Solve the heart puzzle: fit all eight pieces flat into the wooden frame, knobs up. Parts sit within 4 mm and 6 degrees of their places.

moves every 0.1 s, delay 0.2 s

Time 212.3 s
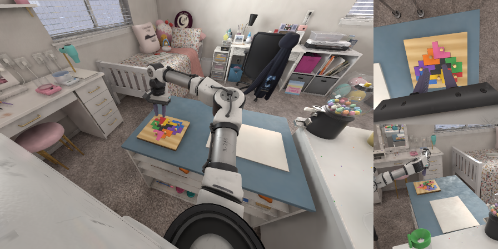C545 R462615379495598483403500525031e531560327

done
